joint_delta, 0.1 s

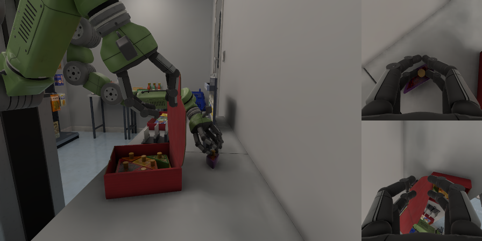R joints 16 -12 78 67 93 -151 -141, 540 -210 1029, 37 38 -85, -80 -33 -50, 24, tips 18 -20 146, 18 20 147, -18 20 147, -18 -20 146. L joints 6 -10 59 44 61 -74 52, 646 115 820, 55 -52 -66, -69 -72 -1, 0, tips 18 7 147, 18 -8 147, -18 -16 147, -18 16 147. Torso joints 669. Base. Camera 654 -579 1083, -19 96 -23, 98 20 1

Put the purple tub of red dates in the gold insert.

R500500500500500500500501t500500500i500500499m500500501r500500500 L500498502501500499501500t500498499i500504498m500506499r500494499 B500500500
